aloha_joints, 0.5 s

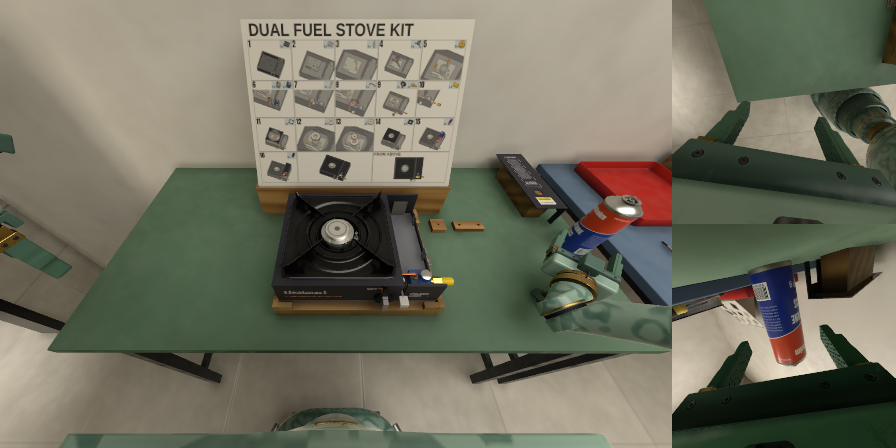R joints 67 72 -115 97 3 -104 -6, 468 -586 89, 72 -69 1, 69 72 -1, 92. L joints 136 94 -112 124 145 -131 60, 334 431 256, 0 0 -100, -35 -94 0, 87. Torso joints 314. Base. Head 0 50. Camera 152 0 546, 64 0 -76, 0 -100 0
[2.366, 1.632, -1.949, 2.168, 2.537, -2.292, 1.039, 0.79, 1.174, 1.250, -2.012, 1.692, 0.054, -1.823, -0.111, 0.83, 0.314, 0.000, 0.000, 0.000, 0.000, 0.870]

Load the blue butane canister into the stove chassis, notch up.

[2.365, 1.632, -1.949, 2.168, 2.537, -2.292, 1.040, 0.79, 1.190, 1.144, -1.959, 1.475, 0.153, -1.733, -0.157, 0.83, 0.314, 0.000, 0.000, 0.000, 0.000, 0.870]
